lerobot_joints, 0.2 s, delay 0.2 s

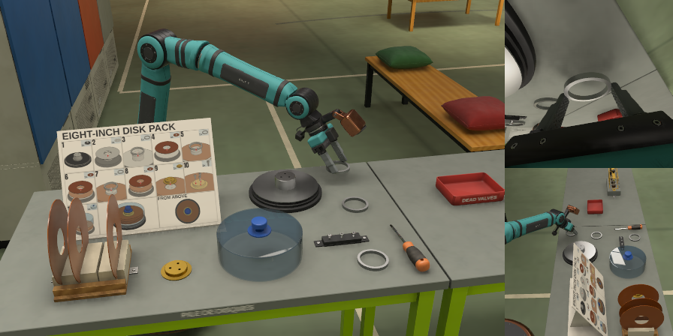R joints -73 8 99 0 38 0, 297 763 53, 17 54 -83, -95 30 0, 74. Base. Camera 1765 792 814, -86 -18 -47, -19 98 -3
{"j1.pos": -72.8, "j2.pos": 8.5, "j3.pos": 98.9, "j4.pos": 0.0, "j5.pos": 38.2, "j6.pos": 0.1, "grip.pos": 67, "forward.pos": 0.0, "left.pos": 0.0, "turn_left.pos": 0.0}

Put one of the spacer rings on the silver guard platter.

{"j1.pos": -65.4, "j2.pos": 1.9, "j3.pos": 102.0, "j4.pos": -0.8, "j5.pos": 42.1, "j6.pos": 0.3, "grip.pos": 58, "forward.pos": 0.0, "left.pos": 0.0, "turn_left.pos": 0.0}
